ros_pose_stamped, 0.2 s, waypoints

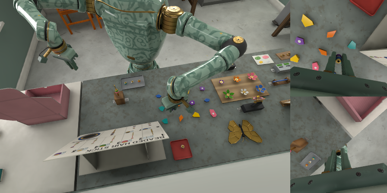R 470 -141 208, -1 0 -100, 5 -100 0, 13. L 435 391 81, 1 1 -100, 77 -64 0, 17. Base. Camera 749 422 756, -42 -24 -87, -42 91 -5
right_pose: {position: {x: 0.4704, y: -0.1410, z: 0.2078}, orientation: {x: 1.000, y: 0.023, z: -0.003, w: 0.000}}
right_gripper: {position: 0.0130}
left_pose: {position: {x: 0.4347, y: 0.3911, z: 0.0807}, orientation: {x: -0.906, y: -0.424, z: -0.005, w: 0.001}}
left_gripper: {position: 0.0166}
base: {forward: 0.0000, left: 0.0000, turn_left: 0.000}

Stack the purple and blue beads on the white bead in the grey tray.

right_pose: {position: {x: 0.4706, y: -0.1411, z: 0.2077}, orientation: {x: 1.000, y: 0.023, z: -0.003, w: 0.000}}
right_gripper: {position: 0.0073}
left_pose: {position: {x: 0.4103, y: 0.3400, z: 0.0807}, orientation: {x: -0.915, y: -0.403, z: -0.001, w: 0.000}}
left_gripper: {position: 0.0088}
base: {forward: 0.0000, left: 0.0001, turn_left: 0.000}
